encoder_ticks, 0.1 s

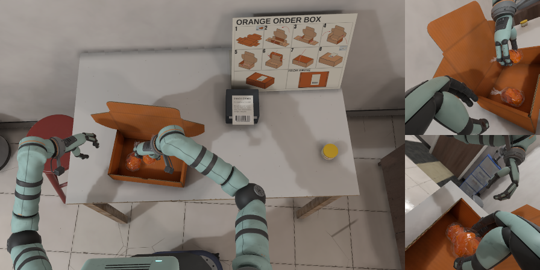R joints 61 20 -39 89 91 -92 9, 498 45 123, 0 0 -100, 21 98 0, 41, tips 13 11 104, 17 64 105, 4 64 105. L joints 36 39 1 102 103 -106 26, 518 232 156, -10 -25 -96, -78 62 -8, 33, tips 13 -17 104, 18 -62 106, 4 -62 105. Torso joints 227. Base. Camera 130 -152 1326, 34 1 -94, -4 -100 -3
2745,2281,1605,3060,3083,1004,2149,41,13,11,104,17,64,105,4,64,105,2456,2491,2056,3204,3220,843,2347,33,13,-17,104,18,-62,106,4,-62,105,227,0,0,2048

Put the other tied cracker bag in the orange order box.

2716,2272,1598,3048,3053,1032,2115,39,13,12,105,17,64,105,4,64,105,2456,2491,2056,3204,3220,843,2348,33,13,-17,104,18,-62,106,4,-63,106,227,0,0,2048
